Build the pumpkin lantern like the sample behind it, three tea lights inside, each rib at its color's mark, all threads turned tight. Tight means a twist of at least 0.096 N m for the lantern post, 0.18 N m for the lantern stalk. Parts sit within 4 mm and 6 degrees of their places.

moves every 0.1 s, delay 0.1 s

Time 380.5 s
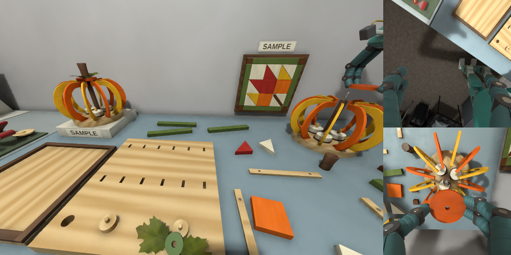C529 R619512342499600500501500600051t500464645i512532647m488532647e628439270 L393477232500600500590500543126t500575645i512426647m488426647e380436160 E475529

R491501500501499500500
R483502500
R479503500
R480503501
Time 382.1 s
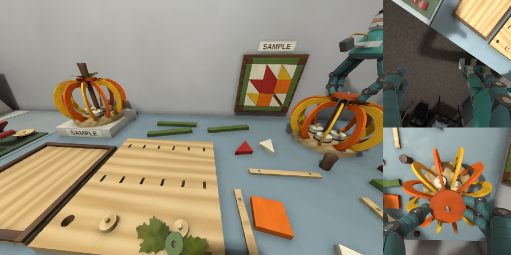C529 R609519342499600501501499600051t500464645i512532647m488532647e628440272 L393477232500600499590500543126t500575645i512426647m488426647e380436160 E475529

R500504500
hold
hold
hold
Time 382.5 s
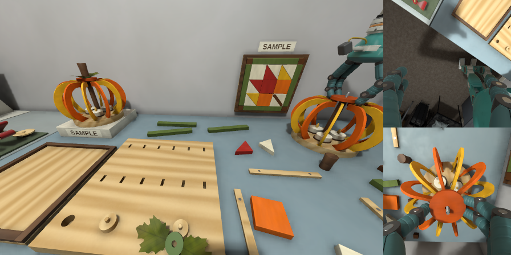C529 R612523342499600501501499600051t500464645i512532647m488532646e630443272 L396480232500600500591500542126t500575645i512426647m488426647e382439161 E475529

Rt500508499i500493499m500494499
R500500500t500502500i500498500m500498500
Rt500499500i500501500m500501500
R500499500t500498500i500503500m500503500
R500498500t500497500i500504500m500504500
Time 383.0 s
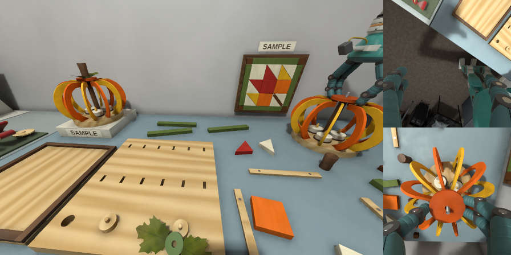C529 R612522342499600501501499600053t500462645i512533647m488533647e630443272 L396480232500600499591500542126t500575645i512426647m488426647e382439161 E475529

R500494501t500496500i500506500m500506500
R500482501t500494500i500508500m500508500
R500473500t500496500
R500480500
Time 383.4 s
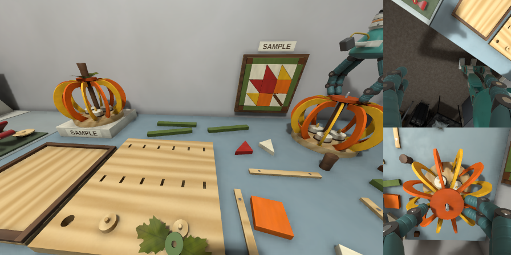C529 R609514342499600501501499600065t500458645i512540647m488540647e628439271 L393477232500600499590500543126t500575645i512426647m488426647e380436160 E475529

R500493500
hold
R500500500
hold
